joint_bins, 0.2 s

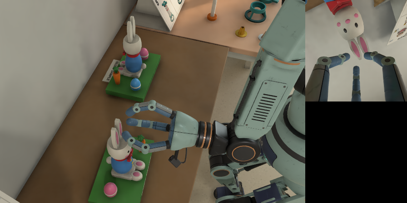R joints -33 15 142 42 -88 -50, 466 116 227, 98 -19 8, 5 59 80, 38, tips 0 -26 146, 26 15 146, -22 13 146. Torso joints 180. Base. Camera 434 507 807, -3 -61 -79, -100 5 0

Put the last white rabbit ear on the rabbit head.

117 116 137 138 127 123 70 128 128 128 126 126 128 128 128 128 128 128 128 128
